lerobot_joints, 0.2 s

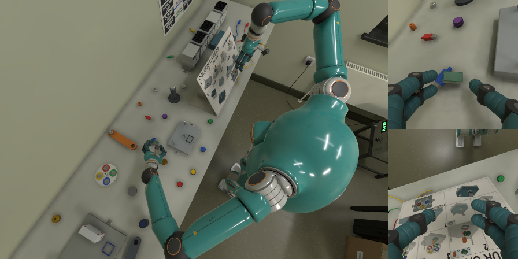R joints 115 75 -75 111 115 -96 -26, 408 -201 309, -1 0 -100, 0 100 0, 50, tips 0 -34 146, 12 33 147, -12 33 147. L joints 38 83 -48 98 -57 21 -169, 527 336 46, 57 -53 -62, -81 -46 -35, 43, tips 0 31 146, 12 -30 147, -12 -30 147. Torso joints 463. Base. Camera 190 430 969, 24 -30 -92, -76 -66 2
{"right_j1.pos": 115.1, "right_j2.pos": 74.7, "right_j3.pos": -74.9, "right_j4.pos": 111.2, "right_j5.pos": 114.7, "right_j6.pos": -96.3, "right_j7.pos": -26.5, "right_grip.pos": 40, "right_thumb_x.pos": 0.0, "right_thumb_y.pos": -34.2, "right_thumb_z.pos": 145.6, "right_index_x.pos": 11.5, "right_index_y.pos": 32.8, "right_index_z.pos": 146.8, "right_middle_x.pos": -11.5, "right_middle_y.pos": 32.8, "right_middle_z.pos": 146.8, "left_j1.pos": 37.5, "left_j2.pos": 83.3, "left_j3.pos": -47.9, "left_j4.pos": 98.1, "left_j5.pos": -57.0, "left_j6.pos": 21.2, "left_j7.pos": -168.9, "left_grip.pos": 34, "left_thumb_x.pos": 0.0, "left_thumb_y.pos": 30.8, "left_thumb_z.pos": 145.6, "left_index_x.pos": 11.5, "left_index_y.pos": -29.6, "left_index_z.pos": 146.9, "left_middle_x.pos": -11.5, "left_middle_y.pos": -29.7, "left_middle_z.pos": 146.7, "t1.pos": 463.2, "forward.pos": 0.0, "left.pos": 0.0, "turn_left.pos": 0.0}

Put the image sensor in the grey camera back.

{"right_j1.pos": 115.4, "right_j2.pos": 74.8, "right_j3.pos": -74.8, "right_j4.pos": 111.3, "right_j5.pos": 114.8, "right_j6.pos": -96.5, "right_j7.pos": -26.4, "right_grip.pos": 40, "right_thumb_x.pos": 0.0, "right_thumb_y.pos": -34.2, "right_thumb_z.pos": 145.7, "right_index_x.pos": 11.5, "right_index_y.pos": 33.1, "right_index_z.pos": 146.9, "right_middle_x.pos": -11.5, "right_middle_y.pos": 33.1, "right_middle_z.pos": 146.9, "left_j1.pos": 36.9, "left_j2.pos": 79.9, "left_j3.pos": -45.9, "left_j4.pos": 96.2, "left_j5.pos": -62.7, "left_j6.pos": 22.4, "left_j7.pos": -165.3, "left_grip.pos": 35, "left_thumb_x.pos": 0.0, "left_thumb_y.pos": 31.1, "left_thumb_z.pos": 145.6, "left_index_x.pos": 11.5, "left_index_y.pos": -29.9, "left_index_z.pos": 146.8, "left_middle_x.pos": -11.5, "left_middle_y.pos": -29.8, "left_middle_z.pos": 146.7, "t1.pos": 462.4, "forward.pos": 0.0, "left.pos": 0.0, "turn_left.pos": 0.0}
